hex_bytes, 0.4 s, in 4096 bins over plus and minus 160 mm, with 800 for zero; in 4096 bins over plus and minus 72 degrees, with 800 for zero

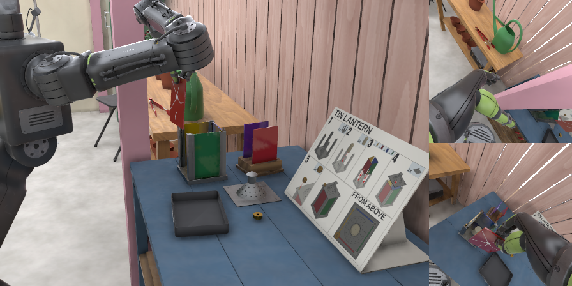R -105 289 1348, -5 100 -3, 87 6 49, 0, tips 15 40 124, 23 54 125, 6 54 125, -10 41 57, -22 41 52. L -514 296 1647, 79 46 -41, -25 -37 -90, 96, tips 15 12 123, 21 -106 124, 4 -106 125, -13 -107 122, -28 -104 102. Base. Camera 1427, 0 34 94, 100 0 0

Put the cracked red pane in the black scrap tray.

4AB6BD9C88E87555D5FFF8008008008008008008008008007FE80E7F47FA8107F180781480A800800800000800800800800800800800800800800800800800800800800800800
